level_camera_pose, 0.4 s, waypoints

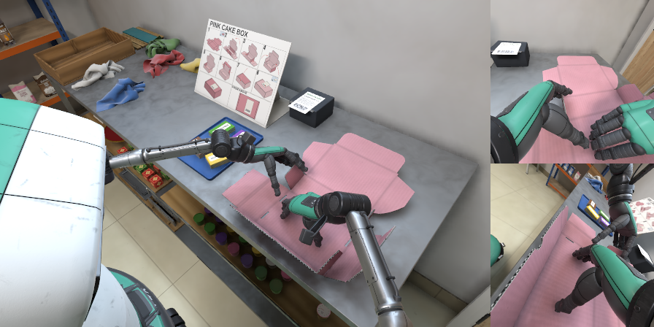R 73 695 443, -1 100 3, -65 -3 76, 96, tips 16 -13 122, 21 105 124, 4 106 125, -13 107 122, -28 104 102. L 62 645 569, 50 71 -49, -70 0 -71, 96, tips 15 12 123, 21 -102 125, 4 -108 125, -14 -109 121, -28 -105 102. Base. Camera 1510, -7 71 70, 99 10 0
R518674361499600503435497576096t500500500i500500500m500500500r500500500l500500500 L516661392550571451430500429096t500500500i500500500m500500500r500500500l500500500 B500500500

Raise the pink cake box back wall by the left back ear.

R519678360500600500436499577088t504505502m497500501r500499500 L515661392550571450430500429096i500496499m499503500r501504501
